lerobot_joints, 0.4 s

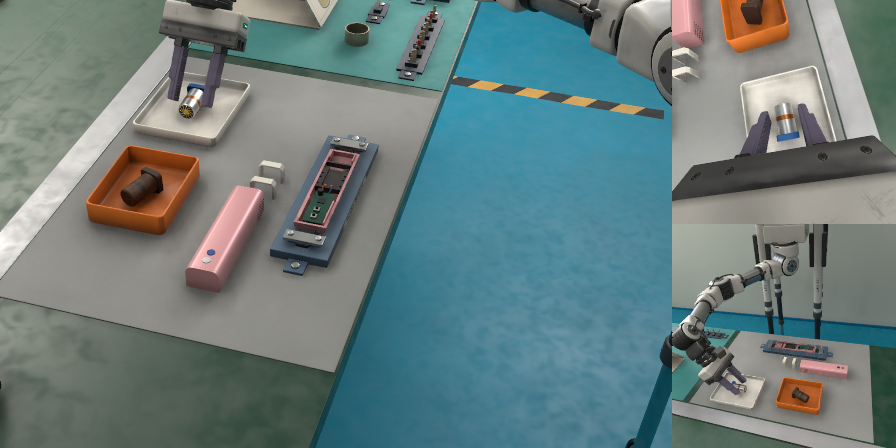R joints 45 87 -83 59 -61 81 -72, 891 -48 31, 7 60 -80, 100 -10 2, 39. Torso joints 483. Base. Camera 493 1120 792, 12 -77 -63, -98 -18 3
{"j1.pos": 45.4, "j2.pos": 86.9, "j3.pos": -83.1, "j4.pos": 59.5, "j5.pos": -61.3, "j6.pos": 81.4, "j7.pos": -72.4, "grip.pos": 35, "t1.pos": 482.8, "forward.pos": 0.0, "left.pos": 0.0, "turn_left.pos": 0.0}

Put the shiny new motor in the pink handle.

{"j1.pos": 45.4, "j2.pos": 86.9, "j3.pos": -83.1, "j4.pos": 59.5, "j5.pos": -61.2, "j6.pos": 81.4, "j7.pos": -72.4, "grip.pos": 14, "t1.pos": 482.8, "forward.pos": -0.1, "left.pos": 0.2, "turn_left.pos": 0.0}
